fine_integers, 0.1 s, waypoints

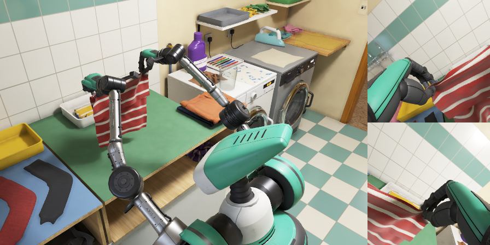R 769 -149 1248, 49 4 -87, 87 -2 49, 0, tips 14 38 124, 23 49 125, 6 50 124, -10 43 56, -22 42 51. L 770 87 1223, 50 -6 -86, -87 1 -50, 0, tips 17 -40 123, 24 -55 125, 6 -55 124, -11 -43 56, -22 -42 51. Base. Camera -219 598 1791, 58 -59 -55, -71 -70 0
76930,-14946,124831,19578,19438,5557,0,1426,3836,12415,2288,4937,12523,570,4965,12438,-1003,4276,5594,-2177,4157,5056,76952,8672,122267,-19206,19745,-5795,0,1742,-4027,12288,2408,-5525,12489,561,-5483,12402,-1051,-4327,5566,-2210,-4190,5104,0,0,0

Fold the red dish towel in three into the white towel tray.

76966,-14966,124851,19669,19538,5434,0,1692,5798,11657,2051,4050,12170,521,4191,12014,-1006,4242,5610,-2116,4118,5074,76964,8802,122192,-19317,19833,-5642,0,1721,-5553,11672,2210,-4662,12159,533,-4825,12084,-1072,-4352,5529,-2146,-4120,5123,217,-109,0
